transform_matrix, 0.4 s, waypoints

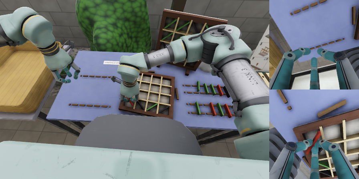R 379 51 57, -2 3 -100, 57 -82 -3, 2, tips 0 -12 146, 6 5 145, -4 5 145. L 414 328 175, 0 0 -100, 21 -98 0, 21, tips 0 18 147, 17 -9 147, -16 -9 147. Base. Camera 96 7 599, 54 4 -84, 7 -100 0
right matrix: 0.822 0.570 -0.018 0.379 0.570 -0.821 0.026 0.051 0.000 -0.032 -0.999 0.057; gripper: 0.002; thumb: 0.000 -0.012 0.146; index: 0.006 0.005 0.145; middle: -0.004 0.005 0.145
left matrix: 0.978 0.209 -0.003 0.414 0.209 -0.978 -0.004 0.328 -0.004 0.003 -1.000 0.175; gripper: 0.021; thumb: 0.000 0.018 0.147; index: 0.017 -0.009 0.147; middle: -0.016 -0.009 0.147
base: 0.000 0.000 0.000

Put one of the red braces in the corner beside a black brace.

right matrix: 0.819 0.573 -0.019 0.378 0.574 -0.819 0.026 0.050 -0.001 -0.032 -0.999 0.038; gripper: 0.028; thumb: 0.000 0.014 0.129; index: -0.021 -0.013 0.120; middle: 0.023 -0.014 0.119
left matrix: 0.978 0.209 -0.003 0.414 0.209 -0.978 -0.003 0.328 -0.004 0.002 -1.000 0.175; index: 0.016 -0.009 0.147
